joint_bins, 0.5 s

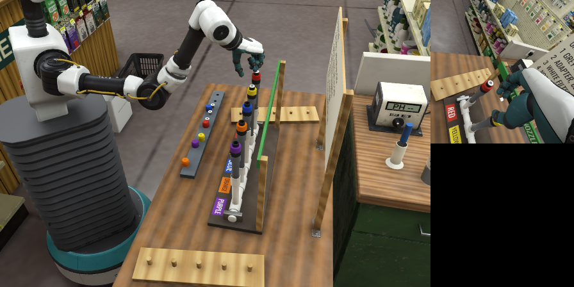R joints 85 39 70 38 -111 -15, 569 -504 322, 10 5 -99, 99 10 10, 31, tips 15 24 125, 24 69 125, 7 70 125, -10 40 66, -22 39 59. Torso joints 267. Base. Camera 31 -1376 906, 33 68 -65, 89 -46 -3

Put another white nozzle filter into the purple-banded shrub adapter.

59 112 222 106 132 203 81 128 128 128 128 128 128 128 128 128 128 128 128 128 128 128 128 128 128 128
